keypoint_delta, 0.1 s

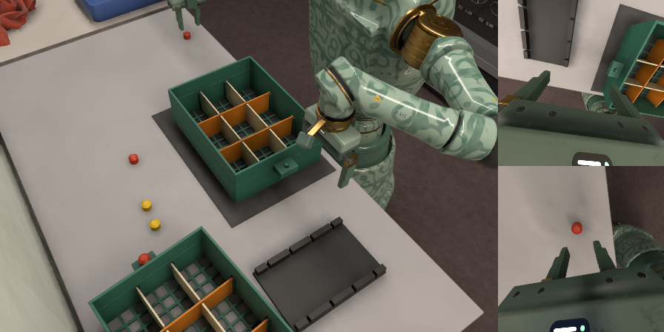R -190 869 1271, 0 100 -1, 87 0 49, 46. L 157 727 585, 0 100 0, -54 0 84, 110. Base. Camera 935, 0 79 62, 100 0 0

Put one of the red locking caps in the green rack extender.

R487509518499501501499501501 L500500500 B500500500
